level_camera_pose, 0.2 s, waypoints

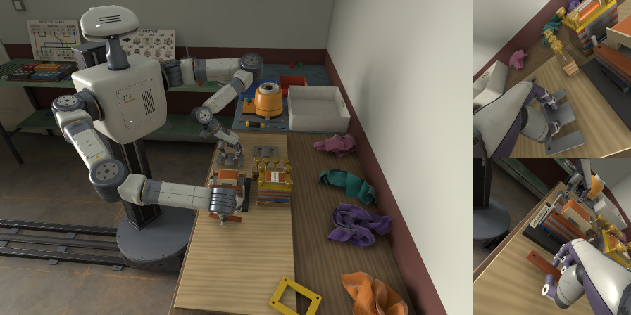R -48 774 663, 0 100 0, 14 0 99, 7, tips 18 31 107, 18 61 108, 6 45 62, -10 43 56, -22 42 51. L -38 752 987, 3 100 0, -100 3 4, 22, tips 13 -30 123, 24 -64 125, 6 -69 125, -10 -42 56, -22 -42 51. Base. Camera 807, -1 61 79, 100 2 0
R488693416500600500514500599007t500500500i500500500m500500500r500500500l500500500 L491688497503600500400503504022t500500500i500500500m500500500r500500500l500500500 B500500500

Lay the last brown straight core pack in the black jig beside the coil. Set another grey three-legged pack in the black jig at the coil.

R488692416500600500514500599000t502519489i504481488l501499501 L491687497503600500400503504007t505472488i498515495m499515494r500500501
